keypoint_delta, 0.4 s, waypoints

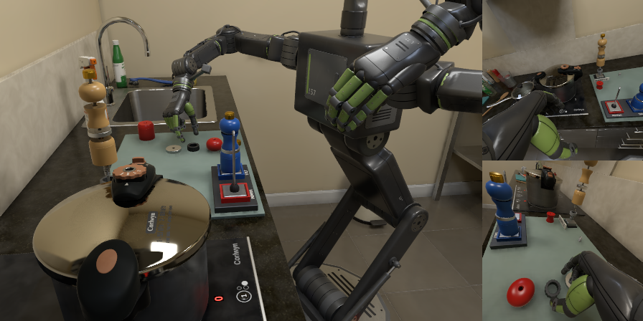R -163 429 1056, 32 93 -18, -52 1 -85, 31, tips 15 15 124, 15 79 125, 7 44 74, -10 40 66, -21 39 60. L 180 188 561, -17 93 34, 89 0 45, 70, tips 15 -4 124, 21 -89 125, 4 -89 125, -13 -90 122, -27 -92 108. Base. Camera 487, 0 44 90, 100 0 0

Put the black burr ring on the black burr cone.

R510533495503501503498501496t500499500i500501500m500500500r500500500l501500499 L500500500504500502496500498t500500500i500500500m500500500r500500500l500500500 B500500500
